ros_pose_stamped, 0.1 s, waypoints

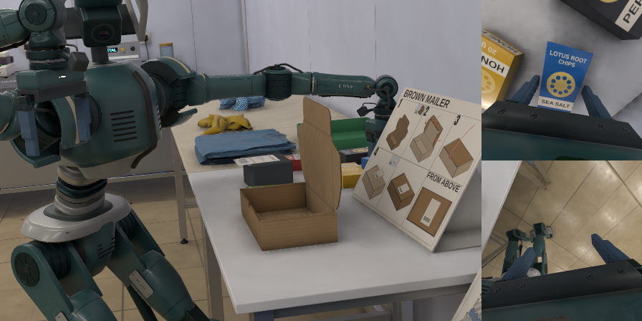R 269 -398 1093, 0 0 -100, 0 -100 0, 110. L 506 602 833, -1 0 -100, 56 83 -1, 82. Base. Camera 1093 -1215 1302, -49 84 -23, 87 49 -7
right_pose: {position: {x: 0.2690, y: -0.3980, z: 1.0930}, orientation: {x: 1.000, y: 0.000, z: 0.000, w: 0.000}}
right_gripper: {position: 0.1100}
left_pose: {position: {x: 0.5061, y: 0.6019, z: 0.8331}, orientation: {x: -0.292, y: -0.956, z: 0.003, w: 0.006}}
left_gripper: {position: 0.0820}
base: {forward: 0.0000, left: 0.0000, turn_left: 0.000}

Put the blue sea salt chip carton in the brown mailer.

left_pose: {position: {x: 0.5057, y: 0.6024, z: 0.8334}, orientation: {x: -0.297, y: -0.955, z: 0.002, w: 0.006}}
base: {forward: -0.0001, left: 0.0001, turn_left: 0.000}
